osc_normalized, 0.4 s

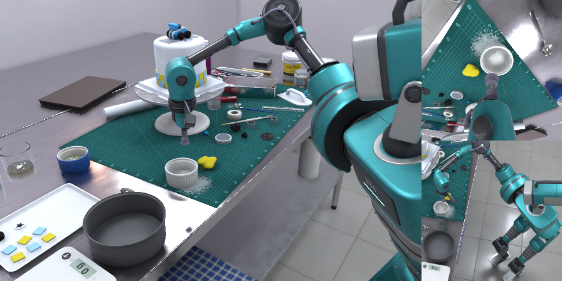R 406 -383 123, -1 0 -100, 94 34 -1, 40. Camera 460 470 597, -12 -87 -48, -99 15 -2

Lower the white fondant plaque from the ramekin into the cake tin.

[0.053, -0.031, -0.239, -0.002, 0.000, -0.217, -1.00]
